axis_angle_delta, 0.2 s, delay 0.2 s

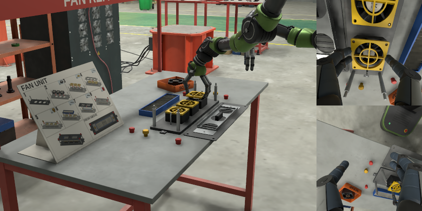R 410 -345 177, 0 0 -100, -42 91 0, 97, tips 0 -58 146, 12 56 147, -12 57 147. L 582 -106 76, 0 0 -100, 100 0 0, 75, tips 0 45 145, 12 -47 147, -12 -47 147. Base. Camera -132 1615 647, 45 -83 -32, -88 -47 -1

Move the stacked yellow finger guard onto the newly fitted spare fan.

right position: 0.0 0.0 0.0; rotation: -0.95 -0.32 0.03 0.1; gripper: 9.8; thumb: 0.0 0.0 0.0; index: 0.0 0.0 0.0; middle: 0.0 0.0 0.0
left position: 0.0 0.0 -1.4; gripper: 6.0; thumb: 0.0 -1.2 -0.1; index: 0.0 1.0 -0.1; middle: 0.0 1.1 -0.1
base: 0.0 0.0 0.0
